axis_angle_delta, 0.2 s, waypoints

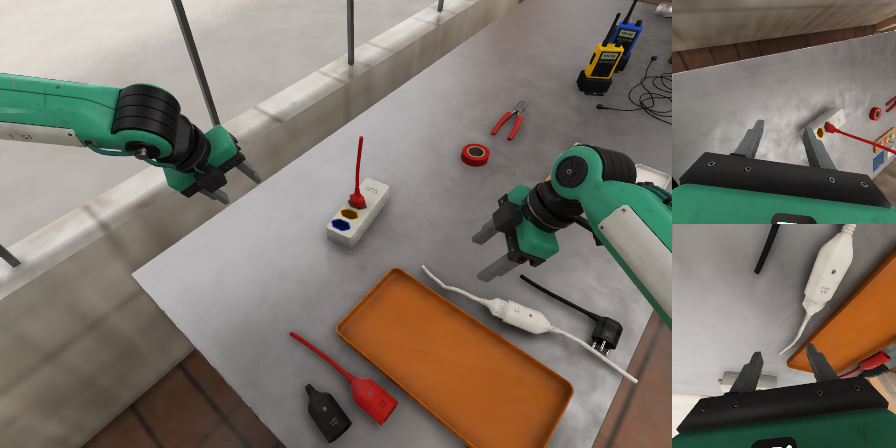R 578 -410 83, 1 42 -91, -100 -6 -4, 64. L 620 14 156, 40 -23 -89, 45 -80 40, 57. Camera 162 -254 622, 64 14 -76, 16 -99 -4

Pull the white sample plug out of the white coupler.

right position: -3.0 -3.4 -0.4; rotation: 0.16 0.07 -0.99 9.1
left position: -0.9 3.6 0.7; rotation: -0.39 0.71 0.59 9.3
